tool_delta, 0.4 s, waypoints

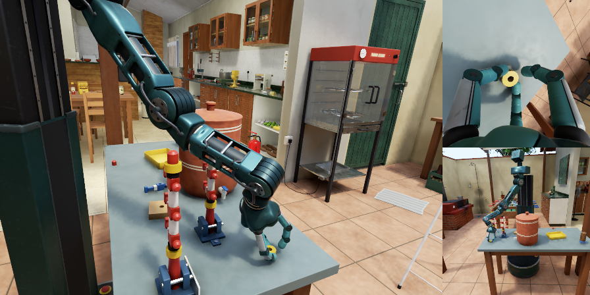R 154 435 557, 42 91 6, 57 -21 -80, 29, tips 0 -25 152, 16 10 150, -21 12 152. Base. Camera 456, 1 30 95, 100 -4 0

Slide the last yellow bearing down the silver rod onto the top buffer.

R500501496500500500486t500503499i500500501m504498499 B500500500
